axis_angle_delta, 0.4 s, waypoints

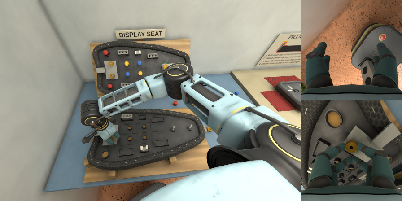R 419 6 895, 2 -9 -100, 97 25 0, 20, tips 19 -19 131, 19 17 130, -19 6 127, -19 -6 127. L 64 319 485, 0 0 -100, 48 -88 0, 112, tips 19 66 131, 19 -66 131, -19 -66 131, -19 66 131. Base. Head -29 50. Camera 120 -36 1452, 56 -31 -77, -48 -88 0

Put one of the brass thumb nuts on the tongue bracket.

right position: -0.1 0.1 -0.4; gripper: 0.5; thumb: 0.0 1.2 -0.4; index: -0.3 -1.9 -0.8; middle: 0.0 -0.8 -0.4; ring: 0.0 0.8 -0.4
left rotation: 0.96 -0.30 -0.02 0.1
base: 0.0 0.0 0.0
